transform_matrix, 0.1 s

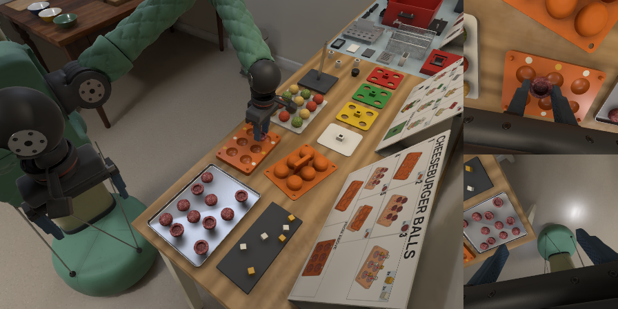R 637 78 1139, 0 0 -100, 0 -100 0, 110. L 551 590 926, 0 -1 -100, 20 -98 1, 35. Base. Camera 1010 108 1579, -52 41 -75, 65 76 -4
right matrix: 1.000 0.000 -0.002 0.637 0.000 -1.000 -0.002 0.078 -0.002 0.002 -1.000 1.139; gripper: 0.110
left matrix: 0.979 0.203 0.002 0.551 0.203 -0.979 -0.008 0.590 0.000 0.008 -1.000 0.926; gripper: 0.035
base: 0.000 0.000 0.000

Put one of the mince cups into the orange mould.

right matrix: 1.000 0.000 -0.003 0.637 0.000 -1.000 -0.002 0.077 -0.003 0.002 -1.000 1.139
left matrix: 0.979 0.204 -0.003 0.544 0.204 -0.979 0.002 0.615 -0.002 -0.003 -1.000 0.918; gripper: 0.031
